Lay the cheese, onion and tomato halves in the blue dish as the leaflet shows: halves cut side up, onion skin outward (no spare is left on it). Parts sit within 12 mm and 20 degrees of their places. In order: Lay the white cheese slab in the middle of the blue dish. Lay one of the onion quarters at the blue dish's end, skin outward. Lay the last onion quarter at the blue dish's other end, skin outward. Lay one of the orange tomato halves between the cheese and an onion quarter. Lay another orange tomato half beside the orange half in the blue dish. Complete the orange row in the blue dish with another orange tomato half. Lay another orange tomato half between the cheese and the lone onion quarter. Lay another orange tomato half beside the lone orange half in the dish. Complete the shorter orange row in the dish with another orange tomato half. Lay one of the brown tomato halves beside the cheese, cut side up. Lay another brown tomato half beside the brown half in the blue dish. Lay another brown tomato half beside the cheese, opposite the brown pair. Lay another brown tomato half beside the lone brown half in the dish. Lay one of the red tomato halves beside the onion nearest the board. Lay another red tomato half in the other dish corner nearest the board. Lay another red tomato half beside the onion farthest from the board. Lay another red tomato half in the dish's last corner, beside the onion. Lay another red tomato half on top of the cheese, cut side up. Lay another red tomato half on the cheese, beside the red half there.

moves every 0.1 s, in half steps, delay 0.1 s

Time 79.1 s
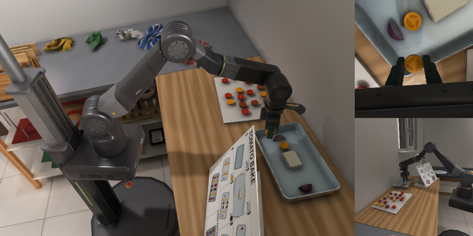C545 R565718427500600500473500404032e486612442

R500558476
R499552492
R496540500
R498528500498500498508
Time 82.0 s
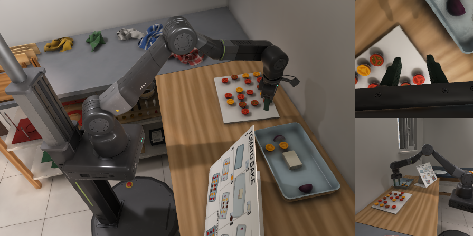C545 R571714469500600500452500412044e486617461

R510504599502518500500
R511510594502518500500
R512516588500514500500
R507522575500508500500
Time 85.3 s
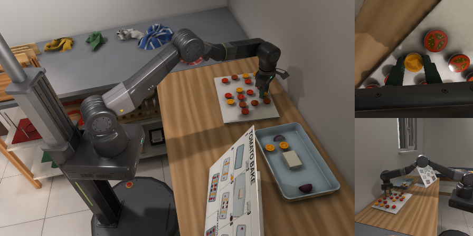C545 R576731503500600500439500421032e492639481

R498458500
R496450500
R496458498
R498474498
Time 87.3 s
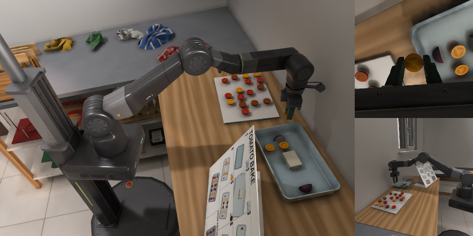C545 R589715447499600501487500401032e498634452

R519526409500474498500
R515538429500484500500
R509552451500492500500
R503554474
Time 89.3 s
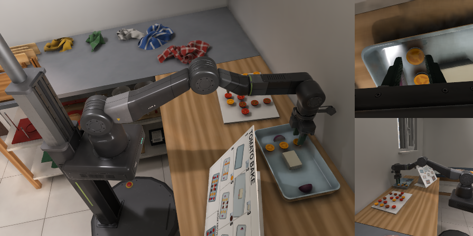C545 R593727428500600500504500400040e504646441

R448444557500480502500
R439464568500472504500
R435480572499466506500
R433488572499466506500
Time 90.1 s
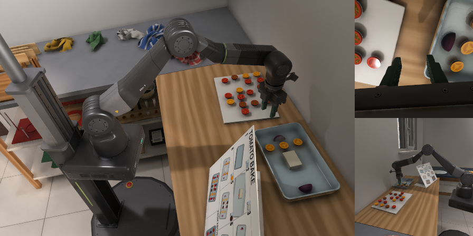C545 R567714458494600497546500411044e487617456

R433498570497466506500
R435500570497466506500
R435504570498466504500
R435506570498466504500
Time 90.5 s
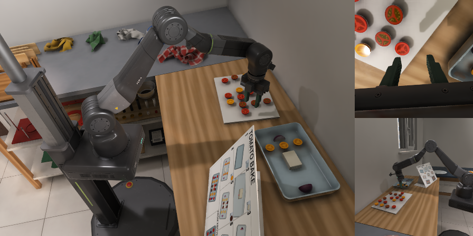C545 R553714474492599493568500427044e479609465

R435510568496468504500
R439514564496472502500
R446520557498482502500
R457526546500492502500
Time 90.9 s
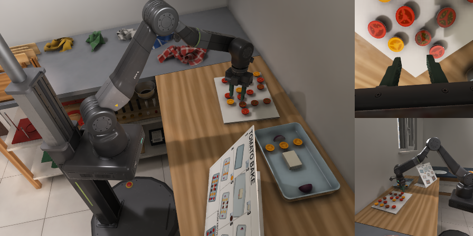C545 R540717489493599488583499444044e472606474

R473534530
R485534515
R492520503
R496504500
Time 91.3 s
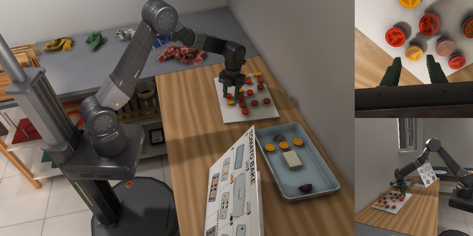C545 R535724494492599488584500445044e471608479

hold
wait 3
R498498496
hold
hold
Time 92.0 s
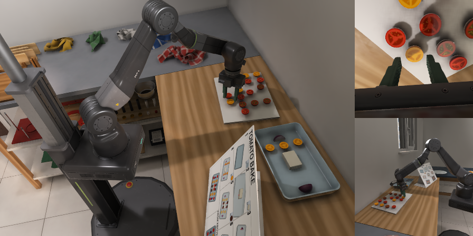C545 R535725494492599488584500445044e471608479

hold
R498512498
R498526498
R498530498
R498524498
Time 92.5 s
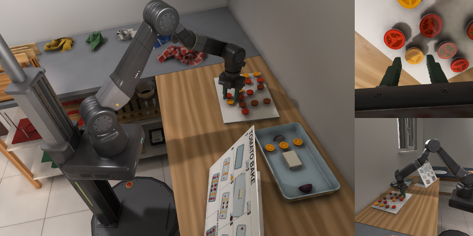C545 R535726494492599488584500445044e472609480

R498512498
hold
hold
R498498498500500498486
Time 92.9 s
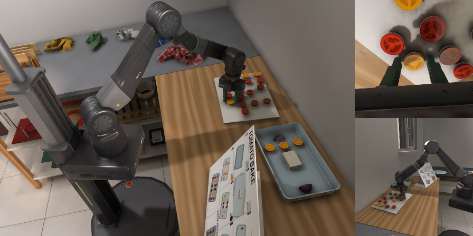C545 R535731494492599488584500445044e473611481

hold
hold
hold
hold
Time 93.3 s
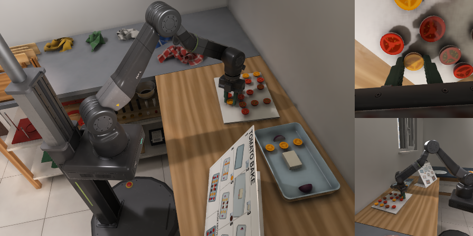C545 R535731494493599488584500445033e473611481

hold
R498488498
R498468498
R498454500
R498452500
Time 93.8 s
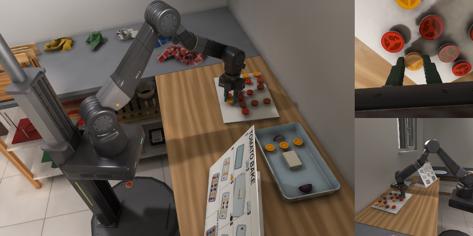C545 R535729494493599488584500445032e472609480

R498466498
R498482498
hold
hold
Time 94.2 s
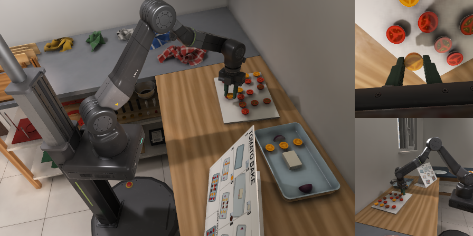C545 R535721494493599488584499445032e469606478

hold
R509490475500498500500
R521482448500496500500
R531478425500490500500
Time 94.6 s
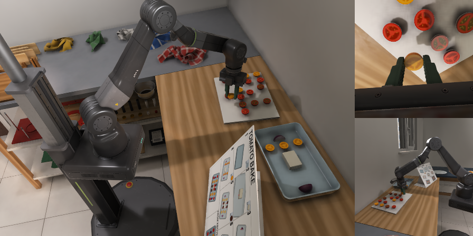C545 R536720491493599488584500446032e470606477

R539480413500484500500
R541482408500480500500
R541484406500478500500
R543486406500476498500
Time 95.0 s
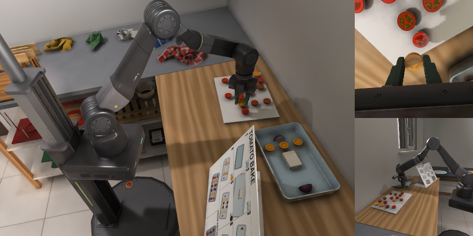C545 R545716472494599487590500457032e473605468

R544490404500476498500
R544492404500478500500
R544494404500478500500
R544494404498478500500
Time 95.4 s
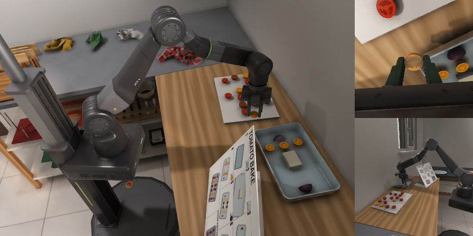C545 R555714451496599487597500474032e478606458

R542496404498478500500
R541498406500476498500
R543500406500476498500
R543500406500478500500
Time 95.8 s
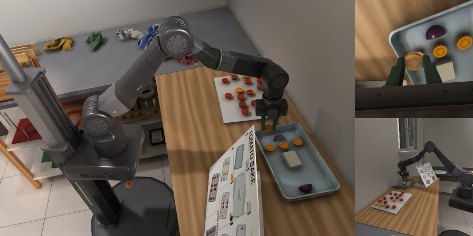C545 R565714430499599487600500491032e484611447

R543504406498478500500
R544504404498476498500
R543506406500478498500
R541514408500480500500
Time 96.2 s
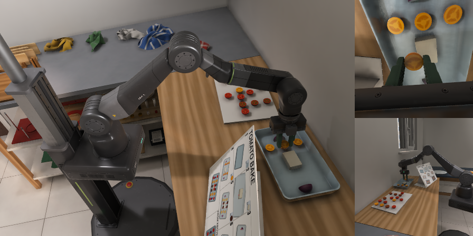C545 R574715412501599486600500507032e491619437

R539524411500482500500
R533536427500488500500
R526546444498494498500
R513552469
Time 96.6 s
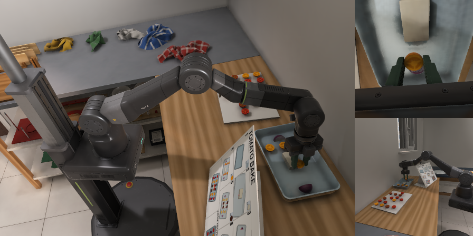C545 R584722391502599487598501520032e498632426

R503550486
R500540496
R498528500500500500509
R498514502
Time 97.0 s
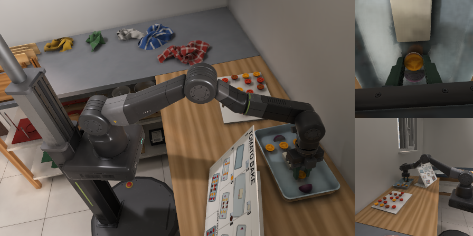C545 R585732388503599486598500521032e501640424

hold
hold
hold
hold
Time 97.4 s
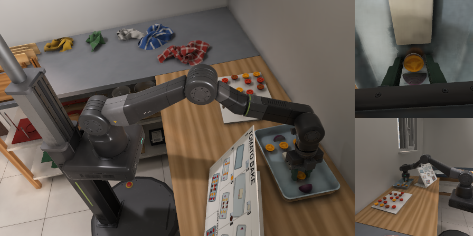C545 R585733388503599486598500521041e501642424

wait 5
R498498502
hold
hold
R498498502
hold
R498494502
R498470500
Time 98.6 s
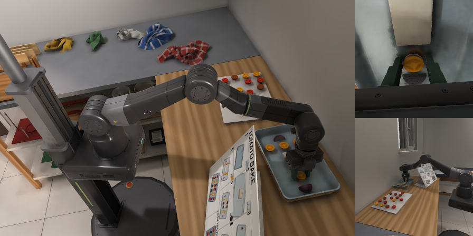C545 R585733389503599486598500521041e501641424

R495444506500500500504
R489430529
R483430555
R476446578498500500500
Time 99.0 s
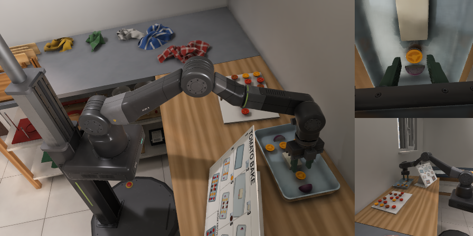C545 R584721393503599487598500521045e499635426

R471466594
R468482599498500500500
R468488599496500500500
R468492601
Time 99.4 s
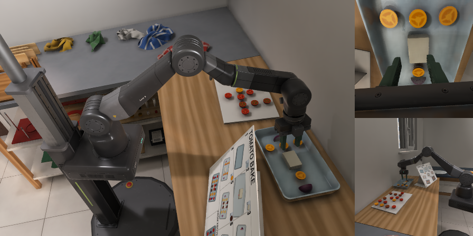C545 R578715413503599485598500521045e493622436

R470494602498500500500
R470494600496500500500
R468494599
R468496599498500500500
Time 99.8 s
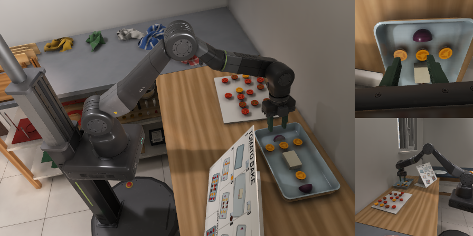C545 R572714435504598482598500521045e487615449

R468498599498500500500
R468498599498500500500
R468498599498500500500
R468500599496500500500
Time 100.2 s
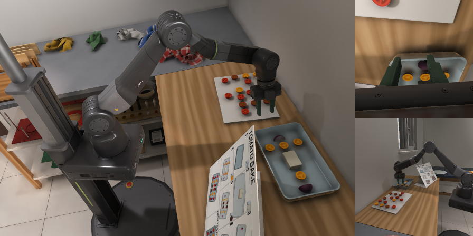C545 R566713455504598480598500521045e482612460

R470502600
R468502599498500498500
R468504597498500498500
R468504597498500500500
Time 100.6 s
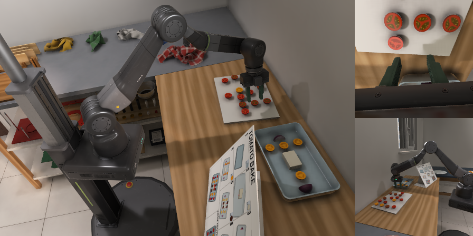C545 R558714480505597477598500521045e478611472

R470506598498500500500
R471508596498500500500
R471512590498500500500
R474520576
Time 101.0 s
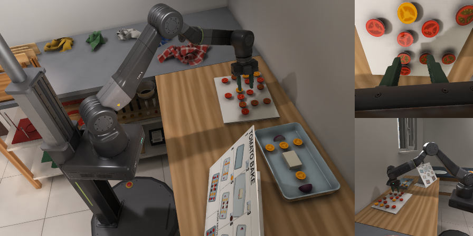C545 R552716501505597475598500521045e474615484

R480526560
R486532539
R492532519
R495520508
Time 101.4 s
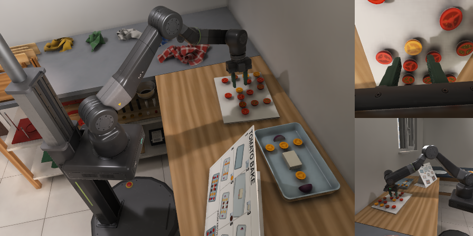C545 R549723513505597474598500521045e473620492

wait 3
R498498498
hold
R498498496
hold
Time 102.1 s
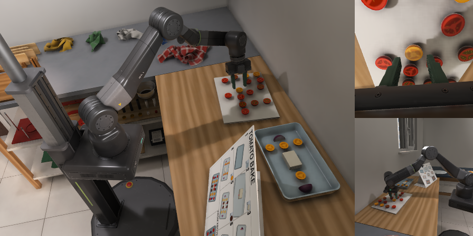C545 R549724514505597475598500521045e473622493

hold
hold
R498512498
R498524498
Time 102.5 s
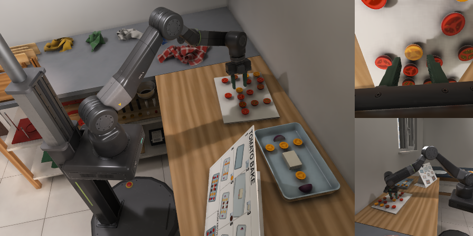C545 R549725514505597475598500521045e473622493

R498528498
R496522500
R496512500
hold
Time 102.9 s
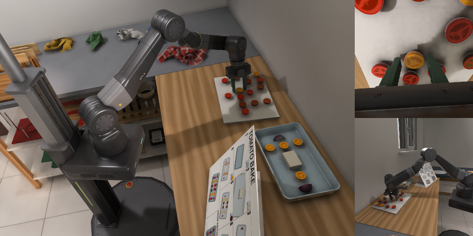C545 R549730514505597475598500521045e475624494

R498498498
R498498498500500500485
hold
hold
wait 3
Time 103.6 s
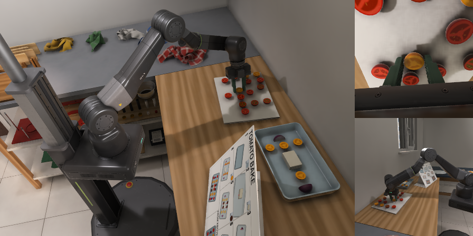C545 R549731514505597475598500521037e475625495

R498486498
R498466498
R498454498
R498454498
